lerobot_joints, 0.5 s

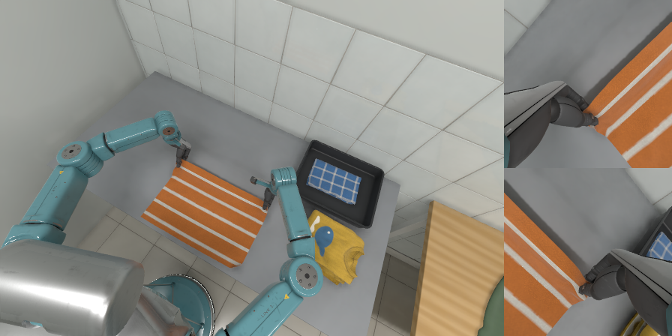R joints 100 31 -82 70 84 -91 36, 595 -202 834, -58 0 -82, 82 5 -58, 0, tips 15 42 124, 19 53 126, 4 46 125. L joints 98 30 -78 70 82 -93 36, 594 194 835, -57 1 -82, -82 7 57, 0, tips 17 -42 126, 21 -54 126, 5 -49 126. Torso joints 167. Base. Camera 277 -230 1692, 45 15 -88, 44 -89 7
{"right_j1.pos": 99.7, "right_j2.pos": 31.0, "right_j3.pos": -81.7, "right_j4.pos": 69.8, "right_j5.pos": 83.8, "right_j6.pos": -90.9, "right_j7.pos": 35.8, "right_grip.pos": 0, "right_thumb_x.pos": 14.7, "right_thumb_y.pos": 42.1, "right_thumb_z.pos": 124.5, "right_index_x.pos": 19.3, "right_index_y.pos": 53.2, "right_index_z.pos": 126.3, "right_middle_x.pos": 3.9, "right_middle_y.pos": 46.5, "right_middle_z.pos": 125.4, "left_j1.pos": 98.0, "left_j2.pos": 30.1, "left_j3.pos": -78.5, "left_j4.pos": 70.3, "left_j5.pos": 81.5, "left_j6.pos": -92.7, "left_j7.pos": 35.8, "left_grip.pos": 0, "left_thumb_x.pos": 16.8, "left_thumb_y.pos": -42.2, "left_thumb_z.pos": 125.7, "left_index_x.pos": 20.5, "left_index_y.pos": -53.7, "left_index_z.pos": 126.3, "left_middle_x.pos": 5.5, "left_middle_y.pos": -49.1, "left_middle_z.pos": 126.3, "t1.pos": 166.6, "forward.pos": 0.0, "left.pos": 0.0, "turn_left.pos": 0.0}

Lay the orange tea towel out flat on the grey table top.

{"right_j1.pos": 98.1, "right_j2.pos": 26.2, "right_j3.pos": -82.1, "right_j4.pos": 59.2, "right_j5.pos": 83.6, "right_j6.pos": -90.1, "right_j7.pos": 30.1, "right_grip.pos": 0, "right_thumb_x.pos": 17.4, "right_thumb_y.pos": 61.7, "right_thumb_z.pos": 116.5, "right_index_x.pos": 19.4, "right_index_y.pos": 37.5, "right_index_z.pos": 120.1, "right_middle_x.pos": 4.8, "right_middle_y.pos": 40.1, "right_middle_z.pos": 121.8, "left_j1.pos": 96.6, "left_j2.pos": 25.5, "left_j3.pos": -79.0, "left_j4.pos": 60.2, "left_j5.pos": 81.2, "left_j6.pos": -91.7, "left_j7.pos": 30.4, "left_grip.pos": 0, "left_thumb_x.pos": 16.9, "left_thumb_y.pos": -66.7, "left_thumb_z.pos": 116.1, "left_index_x.pos": 19.6, "left_index_y.pos": -38.6, "left_index_z.pos": 120.1, "left_middle_x.pos": 4.8, "left_middle_y.pos": -40.8, "left_middle_z.pos": 121.6, "t1.pos": 166.6, "forward.pos": -0.1, "left.pos": 0.0, "turn_left.pos": 0.0}
